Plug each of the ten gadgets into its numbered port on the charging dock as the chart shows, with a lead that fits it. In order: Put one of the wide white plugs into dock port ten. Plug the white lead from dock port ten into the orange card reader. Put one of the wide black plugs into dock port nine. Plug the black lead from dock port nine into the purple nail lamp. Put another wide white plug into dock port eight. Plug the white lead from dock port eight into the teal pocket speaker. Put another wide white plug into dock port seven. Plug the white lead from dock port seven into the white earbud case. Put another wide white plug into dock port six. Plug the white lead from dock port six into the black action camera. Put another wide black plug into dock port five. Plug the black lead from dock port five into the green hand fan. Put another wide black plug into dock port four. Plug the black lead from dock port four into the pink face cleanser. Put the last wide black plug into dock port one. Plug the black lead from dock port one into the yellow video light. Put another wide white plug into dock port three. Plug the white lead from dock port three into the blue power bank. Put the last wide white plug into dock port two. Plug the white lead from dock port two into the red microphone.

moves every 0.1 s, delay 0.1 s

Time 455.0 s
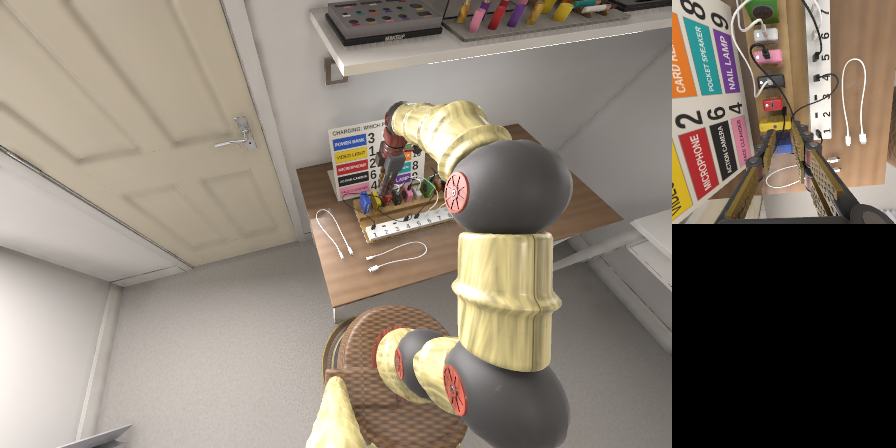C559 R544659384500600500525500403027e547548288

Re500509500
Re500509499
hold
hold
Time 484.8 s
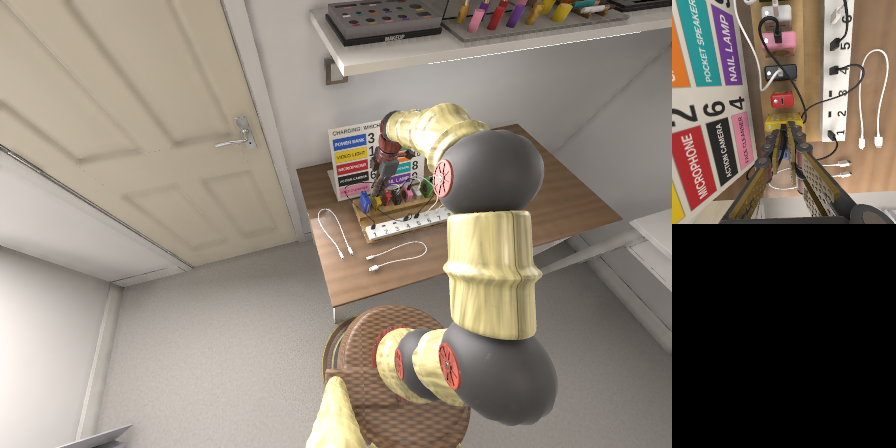C559 R540668389497600499526500403009e546551296

R501508498
Re499512502
hold
hold
Re499508503
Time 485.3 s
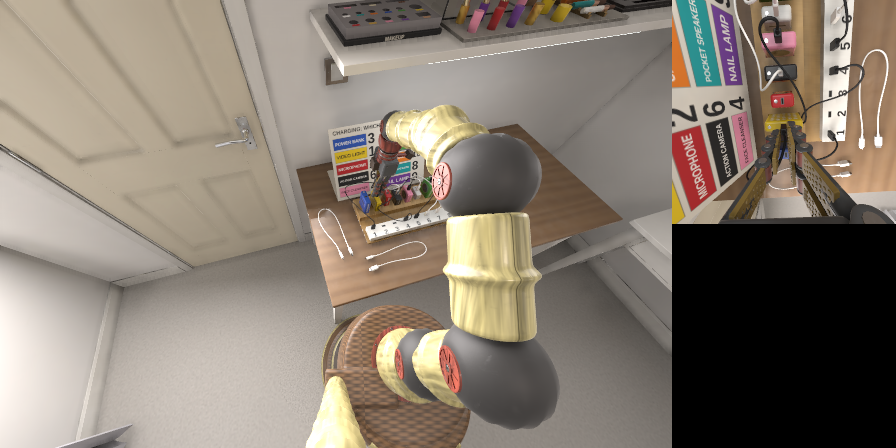C559 R540668389497600499526500403009e546552296

hold
hold
R501507498
R501505498
R501501499
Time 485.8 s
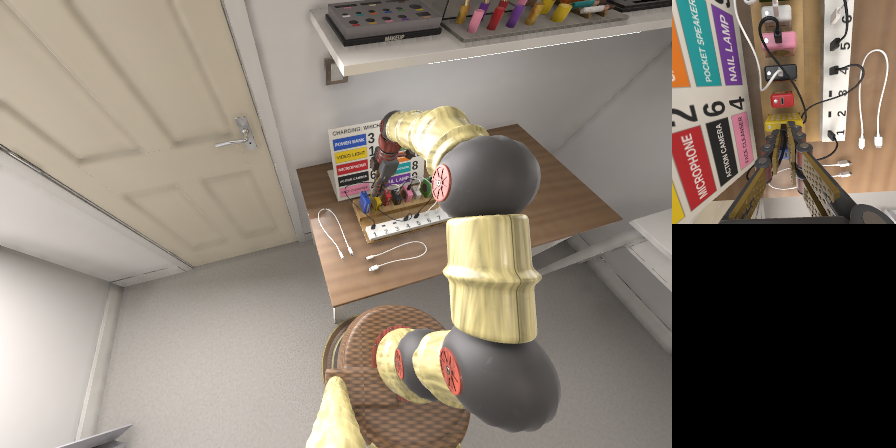C559 R540668389497600499526500403009e546553296

R501498499
R501495499
R501494499
R501494498
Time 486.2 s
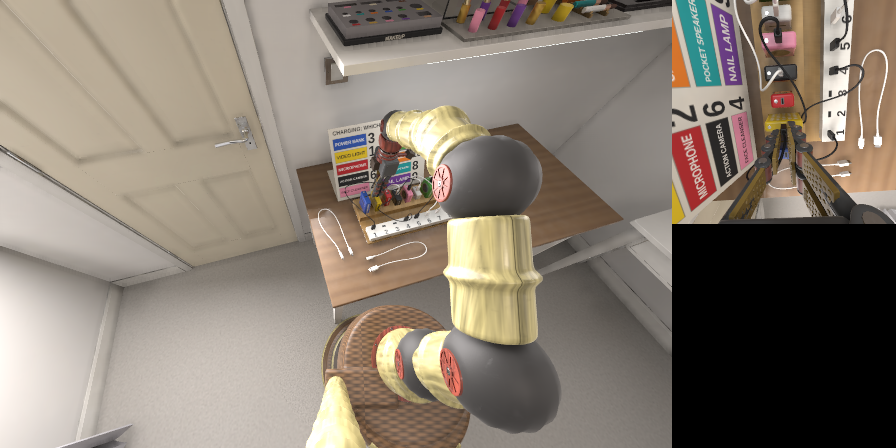C559 R540668388496600499526500403009e546552295

hold
hold
hold
hold
R501501499
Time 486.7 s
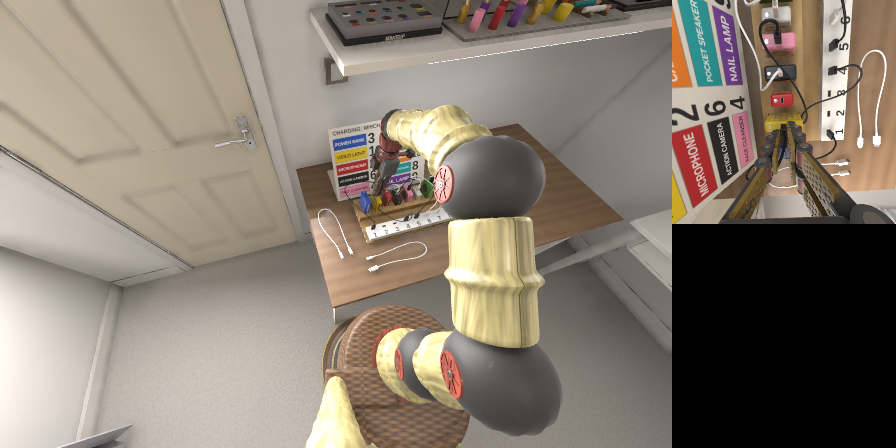C559 R540667388496600499526500403009e546552294

R501503499500500500517
R501503499
hold
hold
